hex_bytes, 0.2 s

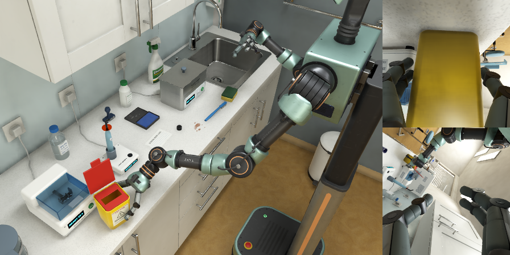R 245 768 1359, -40 0 -92, 59 -77 -25, 44, tips 0 -31 145, 12 31 147, -12 30 147. L -235 1082 753, -64 50 -58, 67 0 -74, 108, tips 0 64 145, 12 -61 146, -12 -62 147. Camera 1142, 2 67 74, 100 -4 0

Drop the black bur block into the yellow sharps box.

800800800800800800A5680080080080080080080080080085C7FB73F80080080025A8007F2800800800800800800800
